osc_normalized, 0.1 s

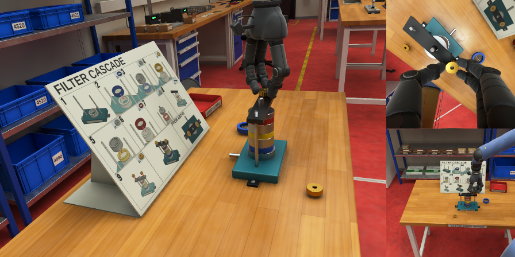R 771 -132 1013, 0 0 -100, 19 -98 0, 24, tips 0 -23 177, 15 23 179, -15 25 178. Base. Camera 1040 574 1254, -11 -90 -41, -98 16 -9

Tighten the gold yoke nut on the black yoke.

[0.008, -0.003, 0.003, 0.000, 0.001, -0.286, 0.90, 0.000, 0.015, -0.013, 0.000, -0.011, -0.005, 0.000, -0.014, -0.007, 0.000, 0.000, 0.000]
